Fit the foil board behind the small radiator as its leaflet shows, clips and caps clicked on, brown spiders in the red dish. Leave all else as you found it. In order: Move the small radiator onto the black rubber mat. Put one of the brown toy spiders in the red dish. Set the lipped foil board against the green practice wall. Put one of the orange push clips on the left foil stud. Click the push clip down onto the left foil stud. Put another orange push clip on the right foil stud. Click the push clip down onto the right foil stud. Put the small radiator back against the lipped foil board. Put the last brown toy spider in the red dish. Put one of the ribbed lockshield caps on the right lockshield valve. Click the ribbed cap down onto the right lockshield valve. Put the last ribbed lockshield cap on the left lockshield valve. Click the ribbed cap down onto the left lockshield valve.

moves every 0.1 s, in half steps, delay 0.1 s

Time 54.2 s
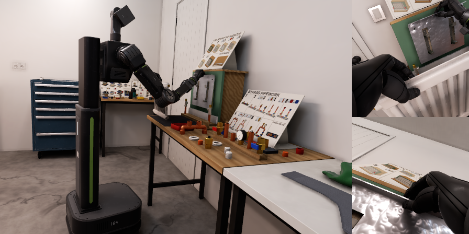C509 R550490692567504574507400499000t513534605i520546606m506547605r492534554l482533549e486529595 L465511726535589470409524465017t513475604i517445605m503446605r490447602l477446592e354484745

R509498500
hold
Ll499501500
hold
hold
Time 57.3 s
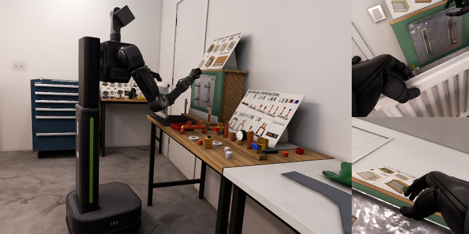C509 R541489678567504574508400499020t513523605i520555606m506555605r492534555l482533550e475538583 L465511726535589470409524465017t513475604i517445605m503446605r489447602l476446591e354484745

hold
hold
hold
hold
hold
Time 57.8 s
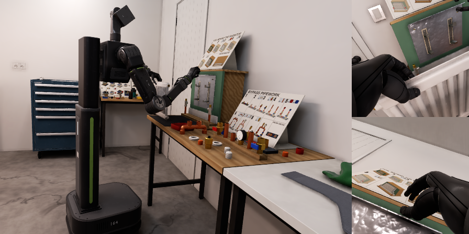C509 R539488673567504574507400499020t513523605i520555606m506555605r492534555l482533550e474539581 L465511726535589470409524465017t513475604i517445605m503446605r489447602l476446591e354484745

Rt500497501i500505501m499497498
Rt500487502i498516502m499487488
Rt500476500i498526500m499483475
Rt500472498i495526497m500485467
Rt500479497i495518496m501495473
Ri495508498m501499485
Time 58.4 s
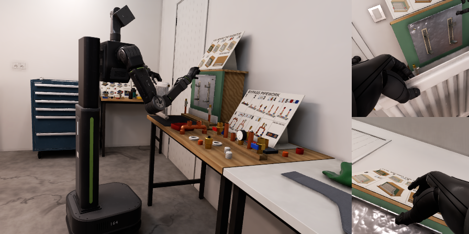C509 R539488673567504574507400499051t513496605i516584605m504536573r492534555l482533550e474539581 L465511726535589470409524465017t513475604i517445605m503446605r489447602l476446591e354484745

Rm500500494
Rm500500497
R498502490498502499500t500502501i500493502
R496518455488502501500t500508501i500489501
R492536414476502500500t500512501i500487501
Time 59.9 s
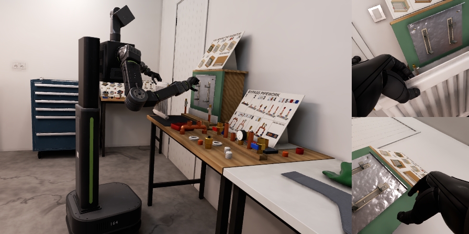C509 R535512622569540560509413549016t513517604i514554603m505536561r492534555l482533549e448529535 L465511725535589470409524465017t513475604i517445605m503446605r489447602l476446591e354484745

R489564366460504502500l500500501
R489564366461504500500
R488562368461504500500
R486562367461504500500
R486564367460504502500
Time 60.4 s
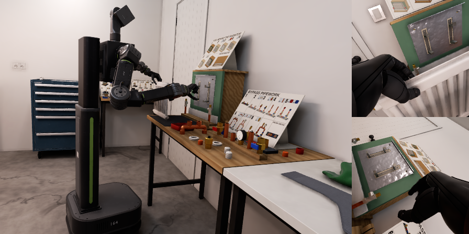C509 R533525595570555545510430571023t513515605i513564605m505536563r492534556l482533550e432526530 L465511725535589470409524465017t513475604i517445605m503446605r489447602l476446591e354484745

R488564368460504502500
R488564368460504502500
R488564368460504502500
R488564368460504502500
R488564368460504502500
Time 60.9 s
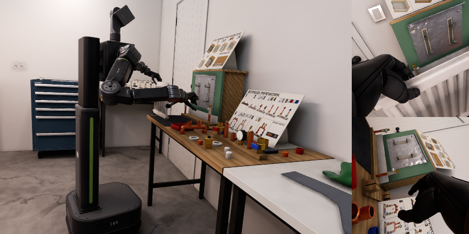C509 R530539568571566526512452587023t513515605i513564605m505536563r492534556l482533550e425521526 L465511725535589470409524465017t513475604i517445605m503446605r489447602l476446591e354484745

R488564368460504502500e488484488
R487564370458504501500
R485564369458504501500
R485566369458504501500
R485566369460504502500
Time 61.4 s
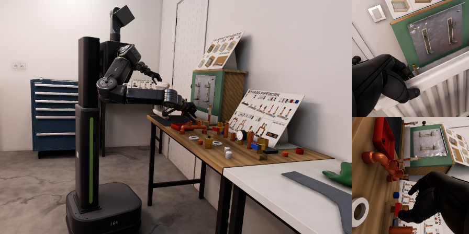C509 R528552541571570505514479597023t513515605i513564605m505536563r492534556l482533550e424517524 L465511725535589470409524465017t513475604i517445605m503446605r489447602l476446591e354484745

R487562376462504503500
R489544410472504503500
R494524449
R496510479493502501500
hold
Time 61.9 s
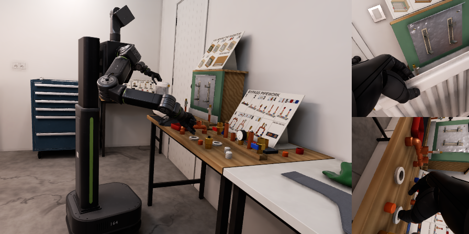C509 R527561522570570490515499599023t513515605i513564605m505536563r492534556l482533550e425516522 L465511725535589470409524465017t512475604i517445605m503446605r489447602l476446591e354484745

hold
hold
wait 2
R498502499
hold
hold
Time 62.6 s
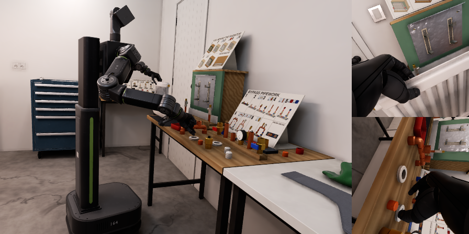C509 R527562521570571489516500599023t513515605i513564605m505536563r492534556l482533550e425516522 L465511725535589470409524465017t512475604i517445605m503446605r489447602l476446591e355484745

hold
R512514499
R525528498
R535538496
R537540496
R533536495
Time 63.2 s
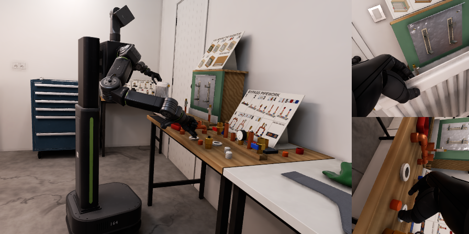C509 R531566521570570489516499599023t513515605i513564605m505536563r492534556l482533550e431518524 L465511725535589470409524465017t512475604i517445605m503446605r489447602l476446591e354484745

R528530495
R517520496
R508510497
R501502498497500501500
hold
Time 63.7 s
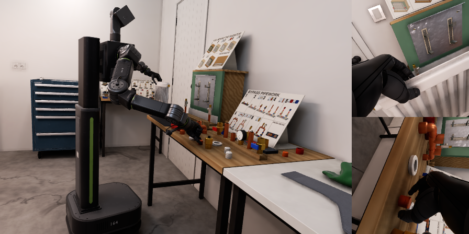C509 R536572521570571489516499599023t513515605i513564605m505536563r492534556l482533550e436520525 L465511725535589470409524465017t512475604i517445605m503446605r489447602l476446591e354484745

hold
hold
Rt500506500i500495500
hold
Rt500506500i500495500
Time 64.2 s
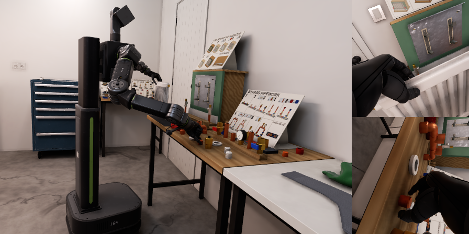C509 R536572520570571489516501599019t513517605i513562605m505536563r492534556l482533550e436520524 L465511725535589470409524465017t512475604i517445605m503446605r489447602l476446591e354484745

Rt500505500i500495500
Rt500505500i500495500 Li501511496m500506497l502501500
Rt500505500i500495500
Rt500502500i500499500
Rt500506498i501493498m500500499r500500499
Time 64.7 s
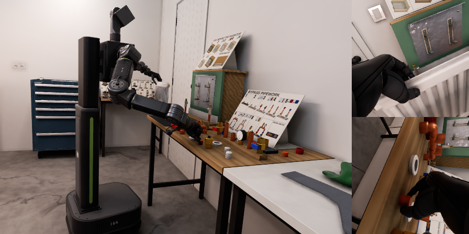C509 R536571521570571489516501599010t513524605i513556606m505536563r492534556l482533550e436520524 L465511726535589470409524465017t513475604i518445605m503446605r489447602l478446592e354484745

Rt501513496i502487496m500500497r500500497l500500498 Lt502475490l500501500
Rt502517494i503482494l501500498
Rm500500497l501500498
Rt501514495i501485495m500500497r500500498l501500498
Rt501514496i501485495r500500498
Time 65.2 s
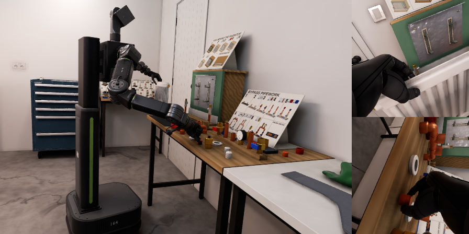C509 R536572521570571489516500599007t513526604i514555605m505536559r492534553l483533548e436520524 L465511726535589470409524465017t513475604i518445605m503446605r489447602l477446592e354484745

Rm500500497r500500498l500500498
Rr500500498l500500498
hold
R498494499m500500498r500500498l500501498
R499468502
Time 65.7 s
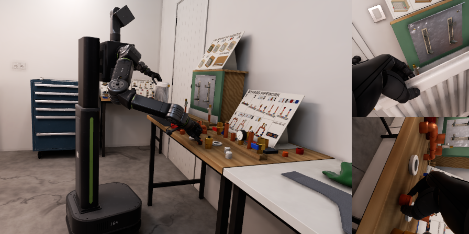C509 R536571521570571489516500599008t513525604i513554605m505536555r492534550l482533545e436520524 L465511726535589470409524465017t513475604i518445605m503446605r489447602l477446592e354484745

R499438508501498498500
R499420537500492491500m500501499r500501499l500501499
R500418570501486483500e470494498
R499424602502480477500t502517494i503483494m500501499e469510511
R501430618501476472500r499501499l500501499 Lt503475489i499512496m501507497l499501500
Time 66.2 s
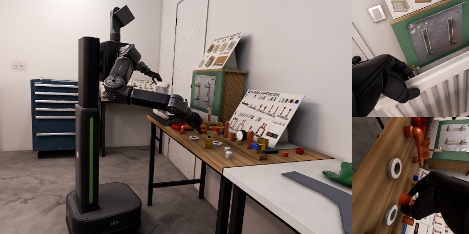C509 R536557530575566493510500600008t513525604i513554605m505538553r492534548l482534543e431517522 L465511725535589470409524465017t513475604i518445605m503446605r489447602l477446592e354484745

R500434624499474471500
R501436627500474470500
R500436629500474470500 Lt503474489i500513496r500504499l500502500
R500438629500472470500 Lt503472488i500514495l500503500
R500438629500472470500
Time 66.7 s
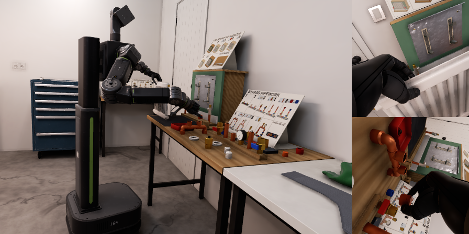C509 R537543557587549507492501600008t513526604i514554605m505538553r491535547l482535542e429520525 L465511726535589470409524465017t513475604i518445605m504446605r489447602l476446592e354484745

R500438629500472470500
R500436629500472470500 Lt503473489i499513496
R503436628500472470500 Ll501502499
R503436628500472470500
R503436628500474470500 Lt503475490i499512496
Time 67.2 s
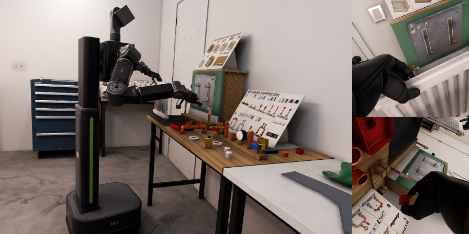C509 R537530584592530524474505596008t513526604i514554605m505538553r491535547l482535542e435523527 L465511726535589470409524465017t513475604i518445605m504446605r489447602l477446592e354484745

R502434630500474470500 Lt503476491i499511496m500506498
R500436629499474471500
R501436627499472471500 Lt503477491
R503436628499472471500 Lm500505498l500501500
R503434628500472470500 Li500510497
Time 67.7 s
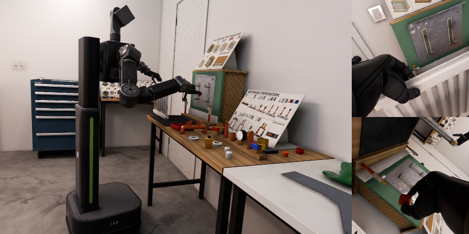C509 R538517612591511540459512590008t513526604i514554605m505538553r491535547l482535542e452524530 L465511725535589470409524465017t513476604i517446605m503446605r489447602l477446592e354484745

R503434628500472470500 Lt502477492
R503434628500474470500 Ll501502500
R503436628500474470500
R502440630500474470500
R499442631500476470500 Lt502479492i500509497
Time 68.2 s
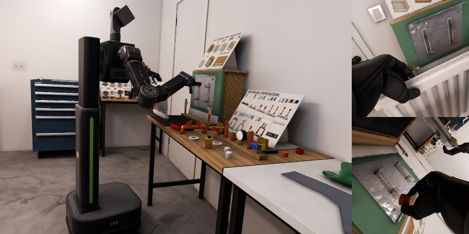C509 R539503639583493556447522582008t513526604i514554605m505538553r491535547l482535542e472524542 L465511726535589470409524465017t513476604i518445605m503446605r489447602l477447592e354484745

R498448634501480468500 Lm501504498
R494454637504482467500 Lt502479493l500502499
R491464640504486467500 Lt502478492m500505498
R488472641506490466500 Lt503476491i499510497
R483482643509494465500
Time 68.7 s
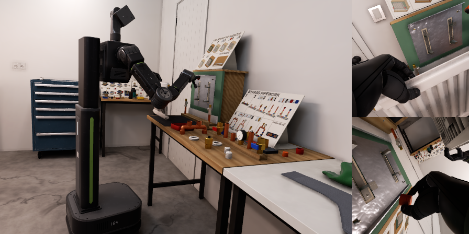C509 R538494668572474564444533576008t513526604i514554605m505538553r491535547l482535542e485527565 L465511726535589470409524465017t513476604i518445605m503446605r489447602l476447592e354484745

R480494646513498464500
R475506646516504463500t503516495r500501500 Li500511496
R469516646518508464500
R467524645520512465500
R467528645522512466500
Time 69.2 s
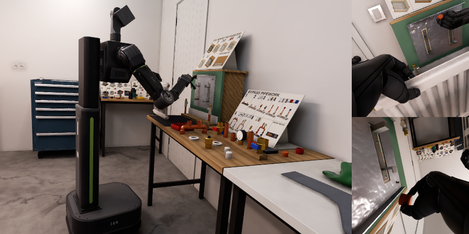C509 R533495698564449558455536581008t514526604i514554605m505538553r491536547l482535542e485531591 L465511726535589470409524465017t513476604i518446605m503446605r489447602l476447592e354484745

R479528633518514469500
R496524609516512474500e553424582
R504516570510508482500e539440561
R505506533e522464536
R502500510500502496500e509486515
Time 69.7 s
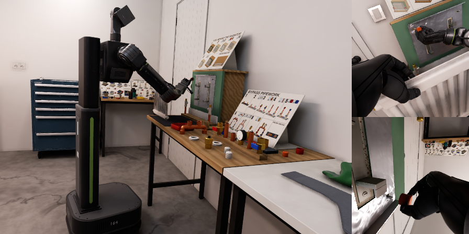C509 R531499719558433547467533588008t514526604i514554605m505538553r491536547l482535542e492521606 L465511726535589470409524466017t513476604i518445605m503446605r489447602l477447592e354484745

Re504494506
R499498497
hold
hold
R504496500501498498500
R513492501502496495500
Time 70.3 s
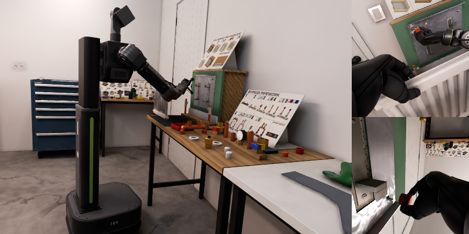C509 R532499719558433547467534588008t514526604i514554605m505538553r491536547l482535542e493520606 L465511726535589470409524466017t513476604i518446605m503446605r489447602l477447592e354484745

R518490504503494493500
R521490503504494491500 Lt501476491r501504499l500501500
R519492502
R513492499
R509496500
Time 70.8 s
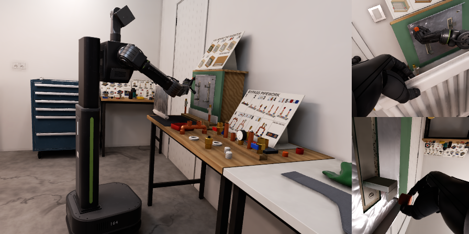C509 R535497721553430548466534588008t514526604i514554605m505538553r491536547l482535542e498512608 L465511726535589470409524465017t513476604i518445605m503446605r489447603l476446592e354484745

R505498498
R504498500
R504496502
R506496501
R507496499t501511497i501488497
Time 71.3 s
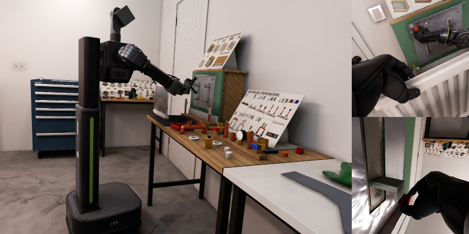C509 R537497721553430548466534588008t513525604i514554605m505538553r491536547l482535542e498510609 L465511725535589470409524465017t513476604i518445605m503446605r489447603l476446592e354484745

R509498500t501509497i501490497
R507498499
R507498499
R507498499i501490497
hold
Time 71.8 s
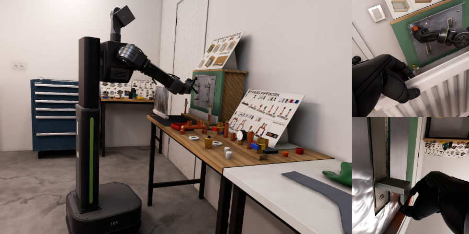C509 R539497722553430548466534588009t514524604i513554605m505538553r491536547l482535542e499509610 L465511726535589470409524465017t513476604i518445605m503446605r489447603l476446592e354484745

hold
Rt501511497
Rt501513496i502488496
Rt501515496i502486496
Rt502516495i503484495
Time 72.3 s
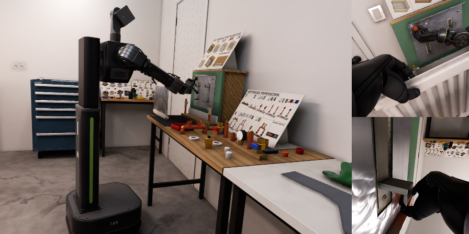C509 R539497722553430548466534588008t513525604i513554605m505538553r491536547l482535542e499508610 L465511726535589470409524465017t513476604i518445605m503446605r489447603l476446592e354484745

Rt501508498i501492498
R499498497t500499500i500500499
Ri499501500
Rt500498500i500501500
R497496497t500498500i500502500
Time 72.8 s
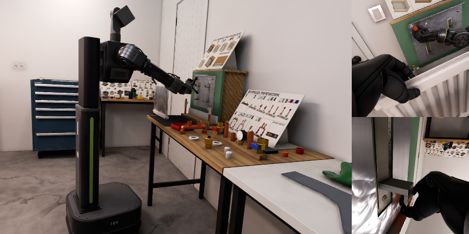C509 R539497722553430548466534588012t512523604i513556605m505538553r491536547l482535542e499508610 L465511726535589470409524465017t513476604i518445605m503446605r489447603l476446592e354484745

Rt501497500i501502500
Rt500495500i500505500m500499504r500500501l500499503
Rt500495500i500505500m500500505r500498505l500499502
Rm500500505r500499504l501498505
Rm500500505l500499502
Rm500499504r500500502l501498503
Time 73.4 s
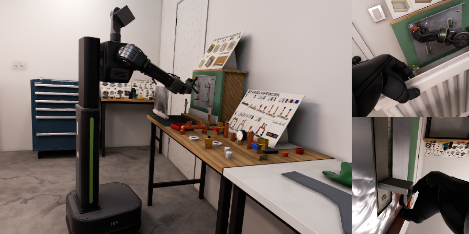C509 R539497722553430548466534588020t512517604i513562605m505537558r491535551l482533546e499509610 L465511726535589470409524465017t513476604i518445605m503446605r489447603l476446592e354484745

R497498497m500499503l501499502
R492498494m500500502r500500502
R482498490r500500502l500500501
R476498485l500500501
R473496482
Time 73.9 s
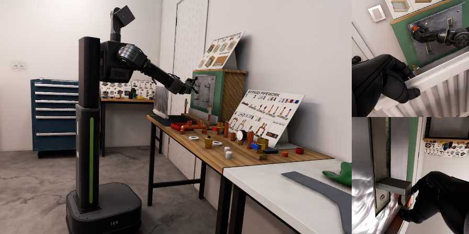C509 R538497722553430548466534588020t512517604i513562605m505537562r491534554l482532549e499510608 L465511726535589470409524465017t513476604i518445605m503446605r489447603l476446592e354484745

R480496476r500499501
R492494468l500501501
R504494465
R511494470
R513496480
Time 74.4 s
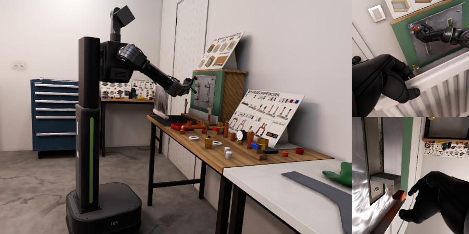C509 R536497717553430548466534588020t512517604i513562605m505537562r492533555l482533550e499513603 L465511726535589470409524465017t513476604i518445605m503446605r489447603l476446592e354484745

R513496490
R516496498
R520498504
R524498506
R528498506i501500501
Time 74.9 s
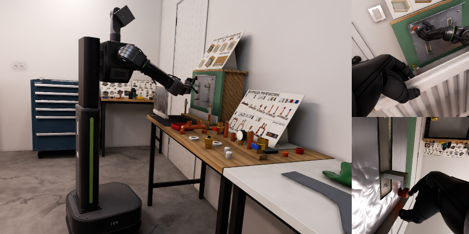C509 R538497716552430548465534587020t512517604i512562605m505537562r492533555l482533550e501510603 L464511725535589470409524465017t513476604i518446605m503446605r489447603l476446592e354484745

R528498506
hold
Ri502501501
hold
R517498501i502502501
